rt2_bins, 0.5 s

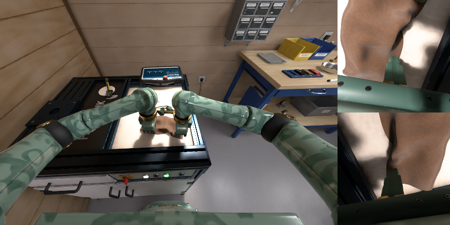R 418 -44 914, 0 6 -100, 100 -3 0, 0. L 433 74 914, 0 -5 -100, -100 2 0, 0. Base. Head 0 49. Camera 138 0 1387, 66 0 -75, 0 -100 0

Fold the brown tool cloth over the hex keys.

0 121 127 128 128 128 128 255 118 129 128 128 128 128 255 128 128 128 128 128
